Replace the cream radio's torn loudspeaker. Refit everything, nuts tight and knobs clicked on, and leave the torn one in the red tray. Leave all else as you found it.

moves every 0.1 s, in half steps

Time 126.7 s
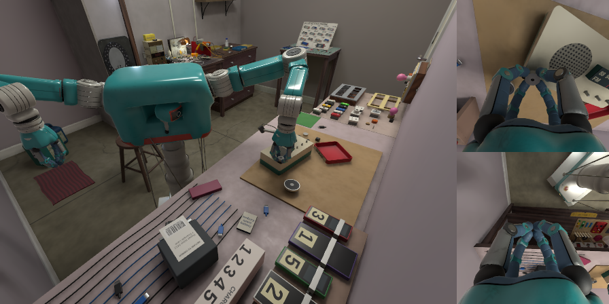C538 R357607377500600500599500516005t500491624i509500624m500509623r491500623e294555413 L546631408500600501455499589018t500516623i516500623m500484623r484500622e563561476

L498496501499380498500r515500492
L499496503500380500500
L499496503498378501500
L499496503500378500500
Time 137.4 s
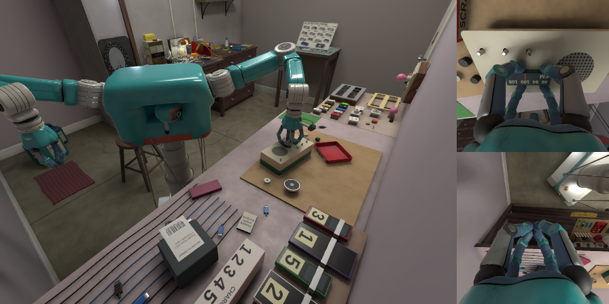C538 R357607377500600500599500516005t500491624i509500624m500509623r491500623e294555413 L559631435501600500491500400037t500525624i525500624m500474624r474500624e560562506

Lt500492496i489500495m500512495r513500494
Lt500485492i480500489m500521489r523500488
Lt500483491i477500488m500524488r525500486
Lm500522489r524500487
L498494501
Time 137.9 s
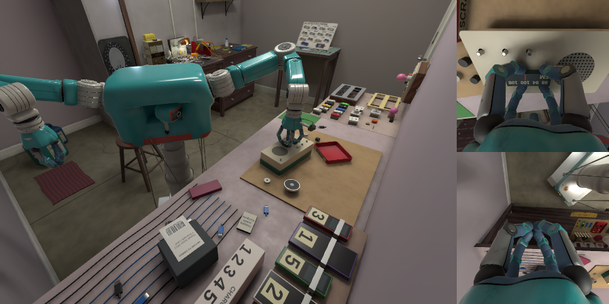C538 R357607377500600500599500516005t500491624i509500624m500509623r491500623e294555413 L559631435501600500491500400033t500523622i524500622m500476622r476500623e560562506

L498490501
L500480500
L501468502
L501454502
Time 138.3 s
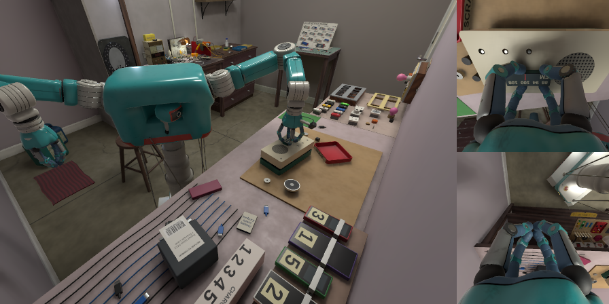C538 R357607377500600500599500516005t500491624i509500624m500509623r491500623e294555413 L559628435501600500491500400033t500523622i524500622m500476622r476500623e560562507

L502444499
L506444486
L519456467
L532472445
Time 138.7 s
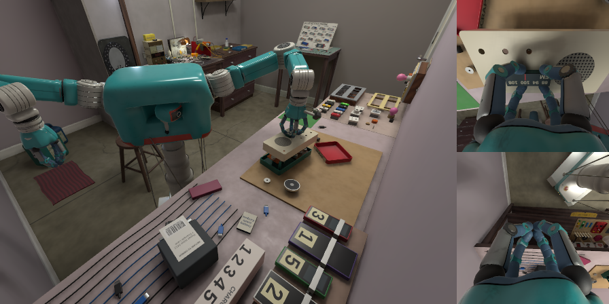C538 R357607377500600500599500516005t500491624i509500624m500509623r491500623e294555413 L561617432500600500491500400033t500523622i524500622m500476622r476500623e560561504

L543486423
L550494411
L553496407
L555498406e502492400
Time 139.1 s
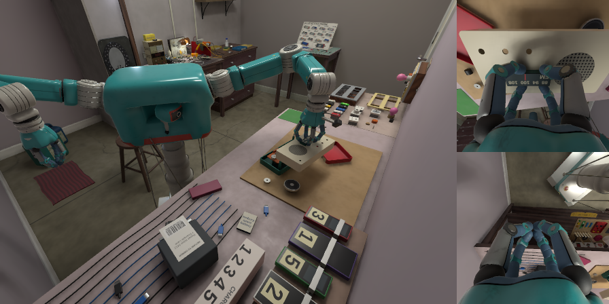C538 R357607377500600500599500516005t500491624i509500624m500509623r491500623e294555413 L572616414500600500491500400033t500523622i524500622m500476622r476500623e563560486

L555498406
L554504409
L550520415499498498500
L548536419
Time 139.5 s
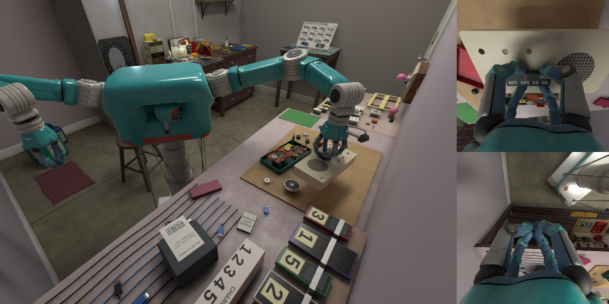C538 R357607377500600500599500516005t500491624i509500624m500509623r491500623e294555413 L583618394500600500491500400033t500523622i524500622m500476622r476500623e561561463

L544552425
L537564438
L531566455
L520558474
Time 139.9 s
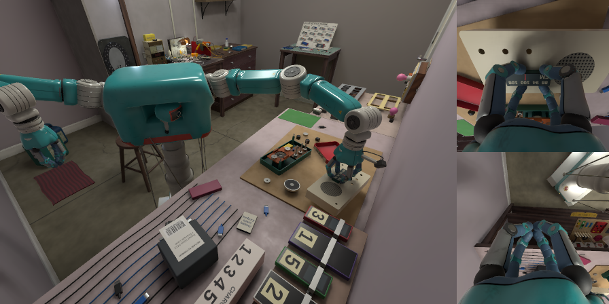C538 R357607377500600500599500516005t500491624i509500624m500509623r491500623e294555413 L591631380500600500492500400033t500523622i524500622m500476622r476500623e555572443

L508544489i479501490m499522489r524501488
L502528499
L501514502
L501506502
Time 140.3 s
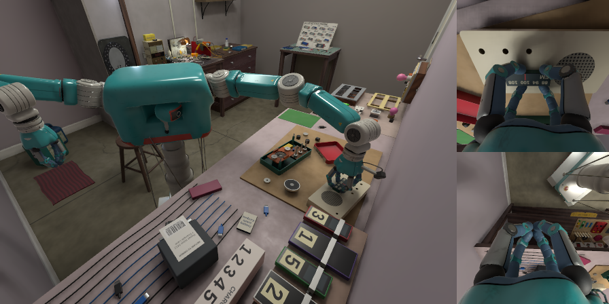C538 R357607377500600500599500516005t500491624i509500624m500509623r491500623e294555413 L592638378500600499492500400033t500523622i524500622m500476622r476500622e554576440

hold
Lt500485493i479501490m499522489r523501488
Li479501490m499522489r523501488
Li479501490m499521489r523501488
L501504502502500499500t500492497i489501496m499511496r513501495
L501498502t500500499i499500500m500501500r500500501
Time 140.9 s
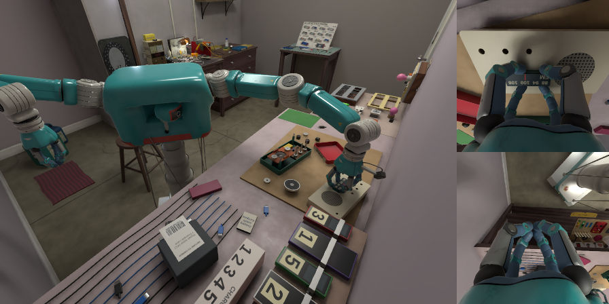C538 R357607377500600500599500516005t500491624i509500624m500509623r491500623e294555413 L592638378500600500492500400034t500523622i524500622m500476622r476500622e554577439

L501496502t500502500i501500500m500499500r499500500
Lt500502500i502500500m500498500r498500500
L499496503t500503500i503500500m500497500r497500500
Lt500507500i507500500m500493500r493500500
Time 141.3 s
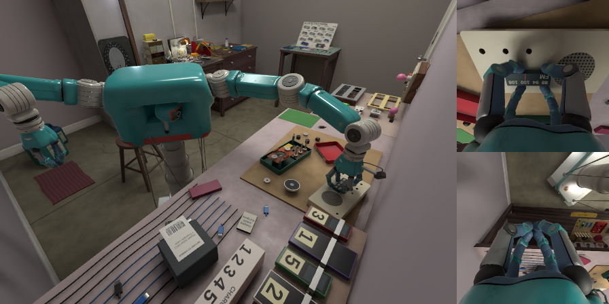C538 R357607377500600500599500516005t500491624i509500624m500509623r491500623e294555413 L592638378500600500492500400041t500527622i527500622m500473622r473500623e554577439

Lt500508500i508500500m500492500r492500500
Lm500494500
Lt500502501i503500501m500497501r497500501
hold
hold
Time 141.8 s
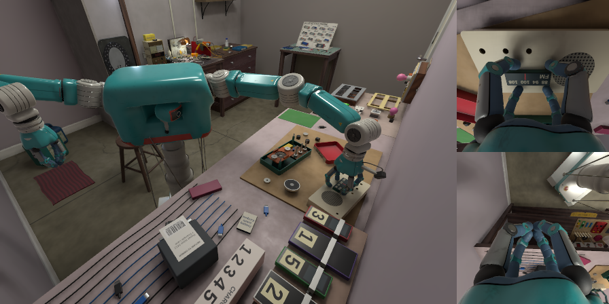C538 R357607377500600500599500516005t500491624i509500624m500509623r491500623e294555413 L592637378500600500492500400054t500534623i534500623m500466623r466500623e554576439

L501486502
L501474502
L500466500
L498466501
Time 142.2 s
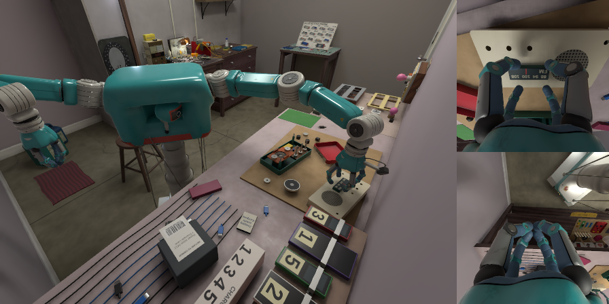C538 R357607377500600500599500516005t500491624i509500624m500509623r491500623e294555413 L592632378500600500492500400054t500534623i534500623m500466623r466500624e554575439

L499478503
hold
hold
hold
L492494511500506500500t500494500i491500500m500509500r506500500
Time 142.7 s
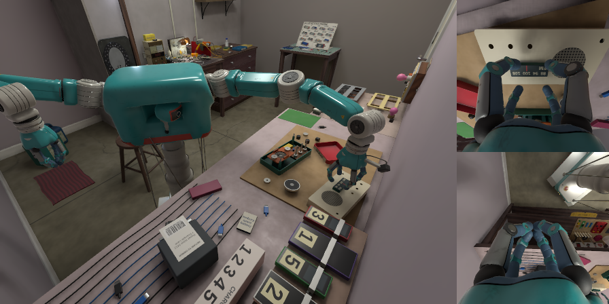C538 R357607377500600500599500516005t500491624i509500624m500509623r491500623e294555413 L592631379500600500492500400054t500534623i534500623m500466623r466500624e554573440

L483492527500514500500i489500500m500511500
L470486550500522500500t500494500i494500500m500506500r506500500
L456484568500532500500t500494500i495500500m500505500r506500500e534456595
L449482576498538501500t500498499i497500499m500504499r504500499
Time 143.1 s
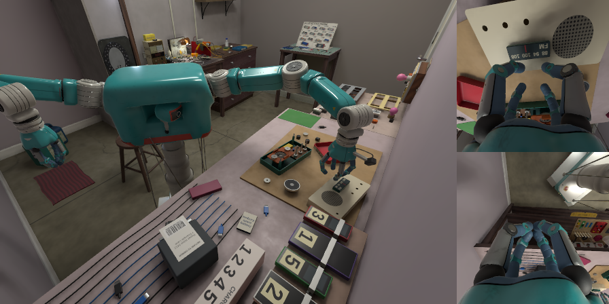C538 R357607377500600500599500516005t500491624i509500624m500509623r491500623e294555413 L586629388501600500476500403038t500526623i526500624m500474624r472500624e560567455

L445482581499540503500t500492497i487500495m500513495r512500495
L446482582501540502500t500496499i495500498m500505498r506500498
L445482581503540501500t500491497i488500495m500511495r513500495
L445482581501540502500t500503501i505500502m500495502r496500502
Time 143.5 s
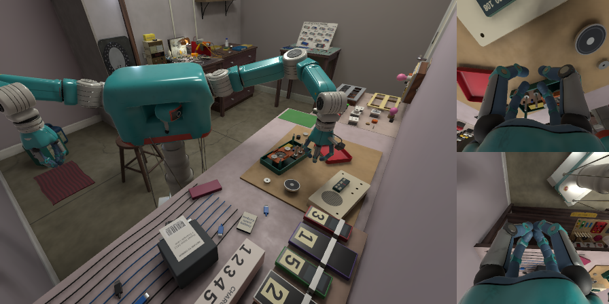C538 R357607377500600500599500516005t500491624i509500624m500509623r491500623e294555413 L575626405501600500448500414023t500520621i517500620m500483620r482500621e563562476

L445486581500540500500t500504502m500494503r495500503
L448490581500540500500
L449496579501540502500
L453504570501534502500i502500501
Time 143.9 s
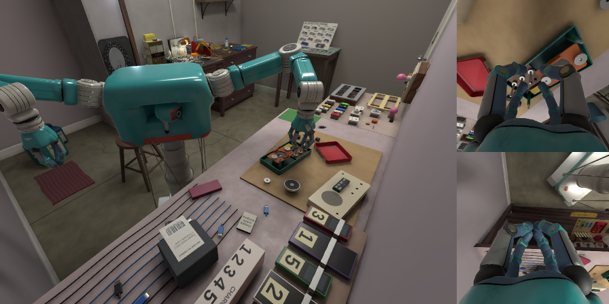C538 R357607377500600500599500516005t500491624i509500624m500509623r491500623e294555413 L564624422501600499425500433032t500524623i522500622m500478623r477500623e563561494

L462510556501528502500m500499500
L477508534503518501500
L490506516502508499500
L497502506500502500500
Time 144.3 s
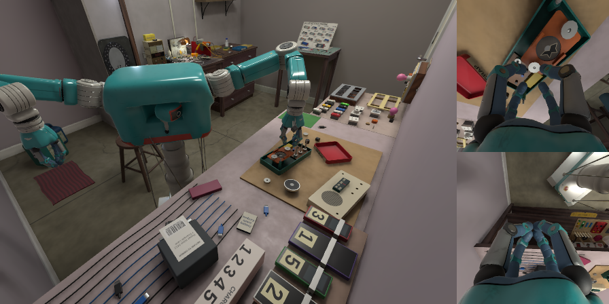C538 R357607377500600500599500516005t500491624i509500624m500509623r491500623e294555413 L558626430501600500417501445033t500524623i523500623m500477623r477500623e561561501

L499500503
hold
hold
hold
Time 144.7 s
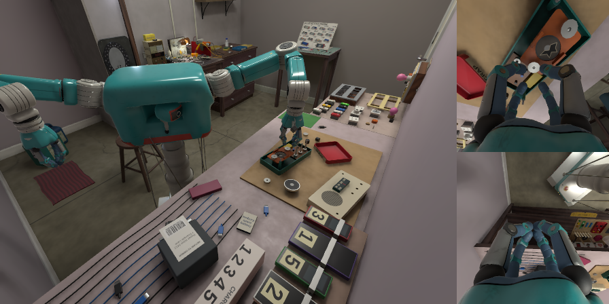C538 R357607377500600500599500516005t500491624i509500624m500509623r491500623e294555413 L558626430501600500417500445033t500524623i523500623m500477623r477500623e561561502

L498502501500516500500
L498506501500532500500
L497512499500548500500
L497518499500556500500
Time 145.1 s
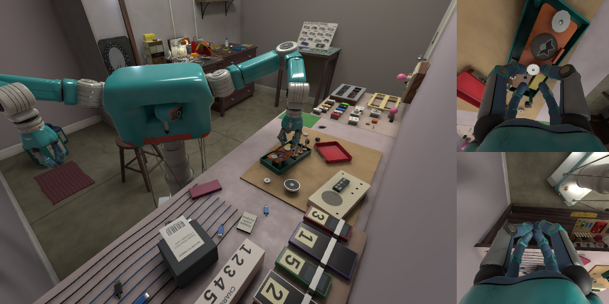C538 R357607377500600500599500516005t500491624i509500624m500509623r491500623e294555413 L558629430500600500405500469033t500524623i523500623m500477623r477500623e561561501

L497524499500542500500
L498528501500522500500
L499524503
L499516503
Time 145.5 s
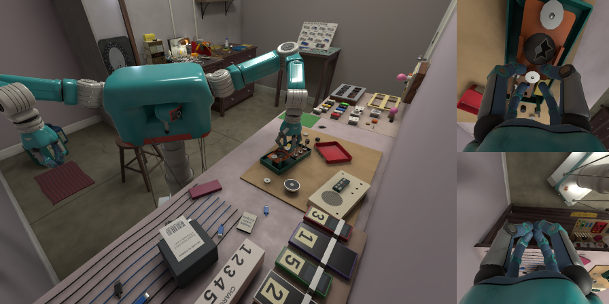C538 R357607377500600500599500516005t500491624i509500624m500509623r491500623e294555413 L557634430500600500401500484033t500524623i523500623m500477623r477500623e561561499

hold
L500500500
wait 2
Lt500495500i496500500m500504500r505500500
Lt500494500i495500500m500505500r506500500
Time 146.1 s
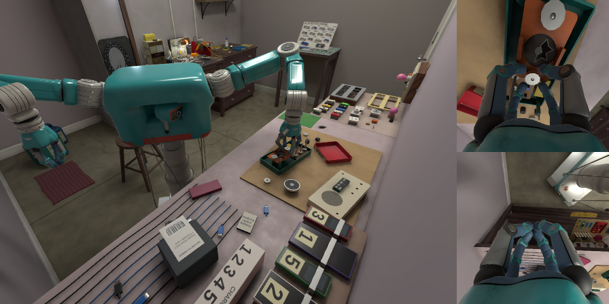C538 R357607377500600500599500516005t500491624i509500624m500509623r491500623e294555413 L557635430500600500401500484031t500523623i523500623m500477623r478500623e562561499

Lt500494500i495500500m500505500
Lt500494500i495500500m500505500r506500500
Li495500500m500505500
Lt500495497i493500496m500508496r508500496
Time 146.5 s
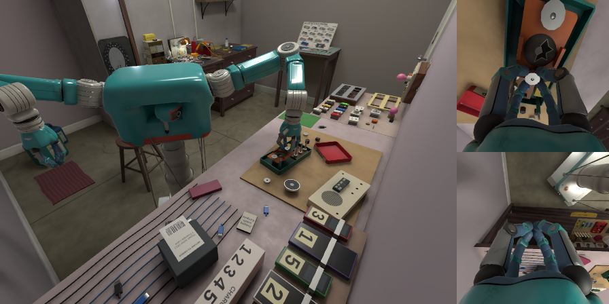C538 R357607377500600500599500516005t500491624i509500624m500509623r491500623e294555413 L557635430500600500401500484020t500516624i517500624m500482624r483500624e562561499

Lt500489493i483500490m500518490r518500489
Lt500485490i478500486m500523485r523500485
Lt500484491i478500486m500523486r524500485
L500498500500496500500t500481488i473500482m500528481r528500481
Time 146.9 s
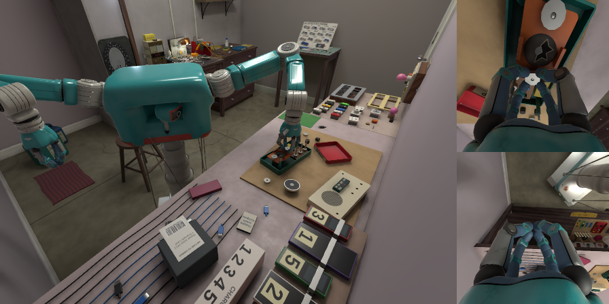C538 R357607377500600500599500516005t500491624i509500624m500509623r491500623e294555413 L557635430500600500401500484017t500515622i516500622m500484622r485500623e562561499

L500500500500484500500t500479486i470500478m500531478r531500477
L500502500498450501500t500476484i467500475m500534474r534500473
L500502500498418501500t500479486i470500478m500531477r531500476
L500502500501402502500t500478485i469500477m500532476r533500475e503508501
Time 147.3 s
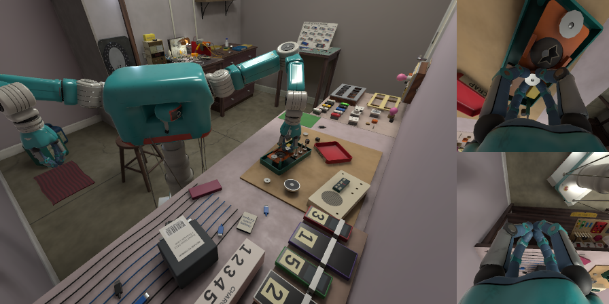C538 R357607377500600500599500516005t500491624i509500624m500509623r491500623e294555413 L557636430500600500409500459016t500514622i515500622m500484622r485500622e562561499

L498502501501404502500t500477484i468500475m500533474r534500473
L499502503500436500500r533500474
L499502503500470500500
hold
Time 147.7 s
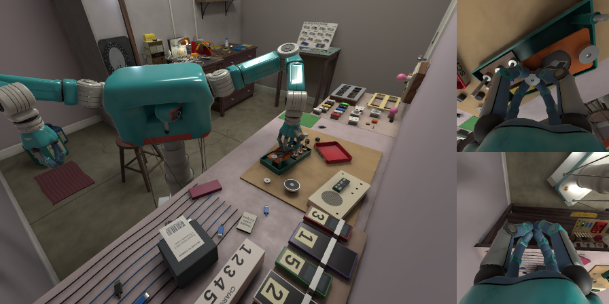C538 R357607377500600500599500516005t500491624i509500624m500509623r491500623e294555413 L558636430500600500445500417016t500514622i515500622m500484622r485500622e562562499

hold
L499500503t500482489i474500483m500527482r527500482
L499498503501502502500t500494497i490500496m500510496r510500496
L499498503501506502500t500501500i501500500m500499500r499500500
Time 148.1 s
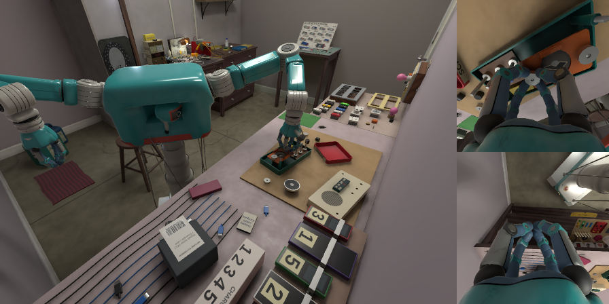C538 R357607377500600500599500516005t500491624i509500624m500509623r491500623e294555413 L558636430500600500445500417018t500515622i516500622m500483622r484500623e562562499

L499498503500516500500t500502500i502500500m500498500r498500500
L498498501499550498500t500503500i502500500m500497500r497500500
L498498501500586500500t500503500i503500500m500497500r497500500
L500496500500602500500
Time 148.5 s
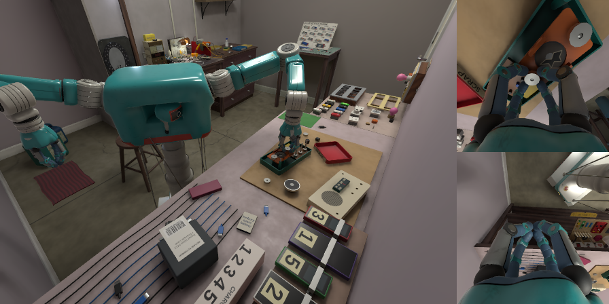C538 R357607377500600500599500516005t500491624i509500624m500509623r491500623e294555413 L557636430500600500414500449025t500519622i520500622m500480623r481500623e562562499

L500494500499598498500i502500499m500498499
L501496502500562500500t500502500i501500500m500499500r498500500
L501496502500522500500t500503500i502500500m500498500r497500500
Lt500503501i502500501m500498501
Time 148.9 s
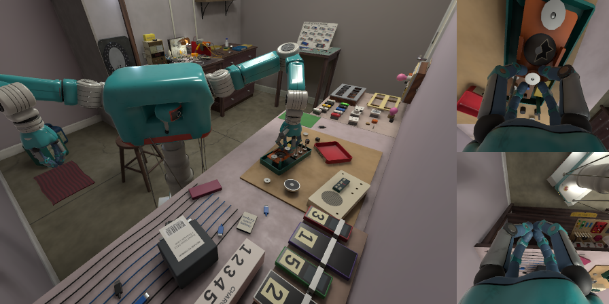C538 R357607377500600500599500516005t500491624i509500624m500509623r491500623e294555413 L557635430500600500401500484029t500521622i521500622m500478622r479500623e562561499

Li502500501
L498498501500500500500t500497501i498500501m500502501r503500501
Lt500495500i496500500m500504500r504500500
Lt500495500i495500500m500505500r505500500
L501498502t500495500i495500500m500505500r505500500
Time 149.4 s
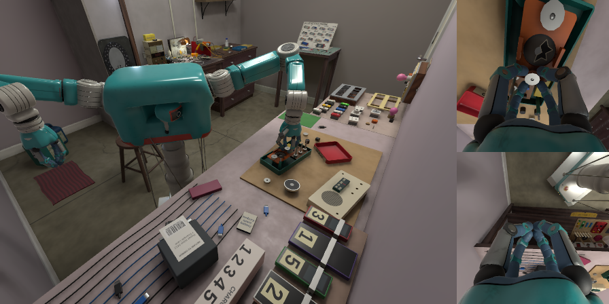C538 R357607377500600500599500516005t500491624i509500624m500509623r491500623e294555413 L557635430500600500401500484023t500518623i518500623m500481623r482500623e562561499

Lt500496500i495500500m500505500r505500500
Lt500498498i496500498m500504498r504500498
Lt500488493i483500490m500518490r517500490
Lt500480487i471500480m500529480r529500480
Lt500476483i467500474m500533474r533500474
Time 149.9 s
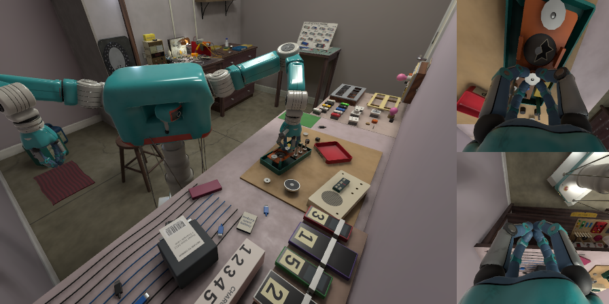C538 R357607377500600500599500516005t500491624i509500624m500509623r491500623e294555413 L557635430500600500401500484017t500515622i516500622m500484622r485500622e562561499

L500498500500494500500m500533475
L500500500500484500500t500477484
L500502500500452500500
L500502500500418500500
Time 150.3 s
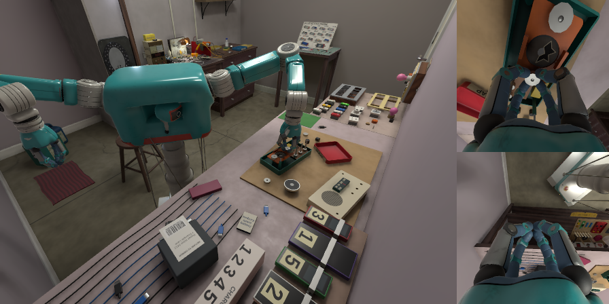C538 R357607377500600500599500516005t500491624i509500624m500509623r491500623e294555413 L557636430500600500405500467016t500514621i515500621m500484622r485500622e562561499

L501502502500402500500
L499502503500404500500
L499502503500436500500
L499502503501470502500
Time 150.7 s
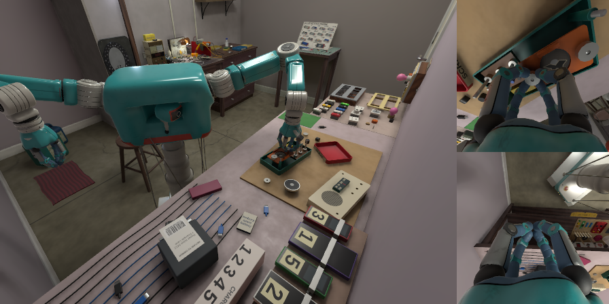C538 R357607377500600500599500516005t500491624i509500624m500509623r491500623e294555413 L557636430500600500442500419016t500514621i515500621m500484622r485500622e562561499

hold
L499502503500498500500
hold
hold
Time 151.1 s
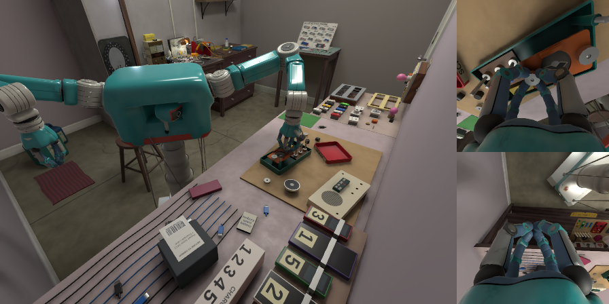C538 R357607377500600500599500516005t500491624i509500624m500509623r491500623e294555413 L557636430500600500446500416016t500514621i515500621m500484622r485500622e562561499

L499500503t500488494i482500490m500519490r518500490
L499498503500502500500t500501500i499500500m500501500r501500500
L499498503500506500500t500501500i501500500m500499500r499500500
L499500503500516500500t500502500i502500500m500498500r498500500
L498498501500550500500t500503499i503500499m500497499r497500499
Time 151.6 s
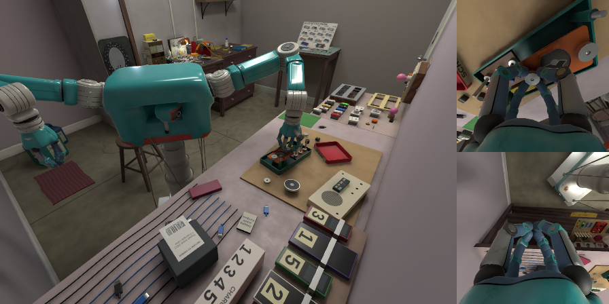C538 R357607377500600500599500516005t500491624i509500624m500509623r491500623e294555413 L557636430500600500437500422022t500517622i518500622m500482622r483500622e562561499

L500498500500586500500
L500496500500602500500m500497500r498500500
L501494502500598500500t500501500
L499496503500562500500t500501501i501500501m500499501r498500501
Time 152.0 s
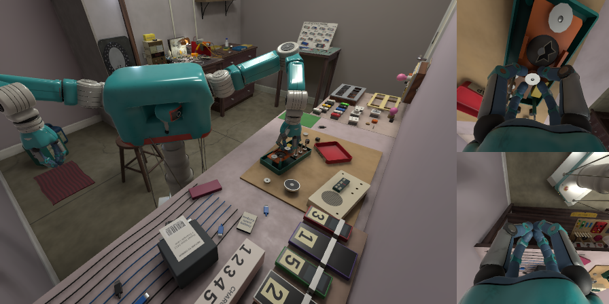C538 R357607377500600500599500516005t500491624i509500624m500509623r491500623e294555413 L558635430500600500402500480027t500519621i520500621m500479622r481500622e562561499

L501496502500524500500t500502501i502500501m500499501r497500501
L500498500t500503501i502500501m500499501
Lt500503501i502500501r498500501
Lm500499500
Lr499500500
Lt500496500i496500500m500505500r505500500
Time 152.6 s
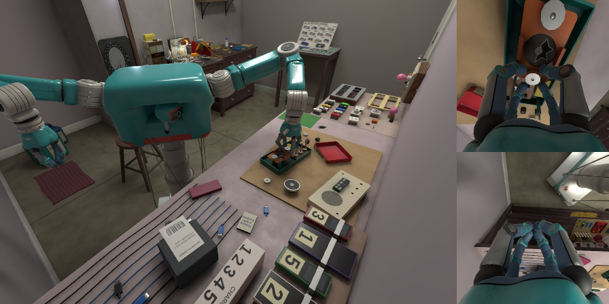C538 R357607377500600500599500516005t500491624i509500624m500509623r491500623e294555413 L557635430500600500401500485031t500523623i522500623m500478623r478500623e562561499

Lm500505500
Lt500496500i495500500r505500500
Lt500496500i495500500m500505500r505500500
Lt500496500i495500500m500505500r505500500
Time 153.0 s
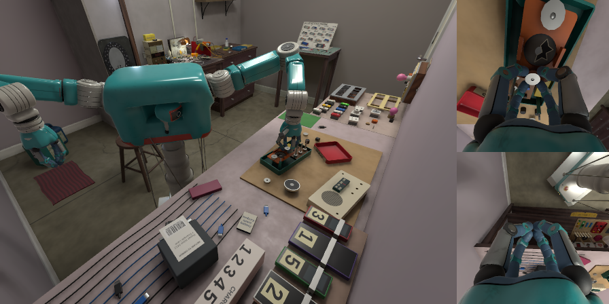C538 R357607377500600500599500516005t500491624i509500624m500509623r491500623e294555413 L557635430500600500401500484023t500518623i518500623m500481623r482500623e562561499

Li498500500m500501500r501500500
Lt500492496i486500493m500515492r515500492
Lt500483489i473500482m500527482r528500481
Lt500484490i475500483m500526483r526500483
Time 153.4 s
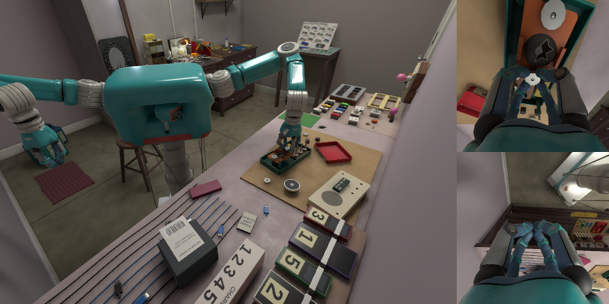C538 R357607377500600500599500516005t500491624i509500624m500509623r491500623e294555413 L558635430500600500401500484017t500515622i515500623m500484623r484500623e562561499

Li475500484r526500483
L498496501500496500500
L498500501500490500500
L498502501500468500500i475500484m500526484
